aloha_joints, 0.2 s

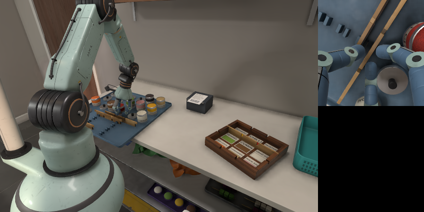R joints -10 37 109 23 41 0, 400 146 60, -22 24 -95, 96 -11 -26, 18, tips 0 -18 146, 14 8 146, -15 9 146. Torso joints 307. Base. Camera -316 -475 605, 77 41 -49, 44 -90 -6
[-0.183, 0.652, 1.902, 0.399, 0.718, -0.002, 0.13, 0.000, -0.018, 0.146, 0.014, 0.008, 0.146, -0.015, 0.009, 0.146, 0.307, 0.000, 0.000, 0.000]

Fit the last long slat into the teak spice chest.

[-0.182, 0.698, 1.897, 0.419, 0.680, -0.028, 0.07, 0.000, -0.014, 0.146, 0.010, 0.006, 0.146, -0.012, 0.007, 0.146, 0.307, 0.000, 0.000, 0.000]
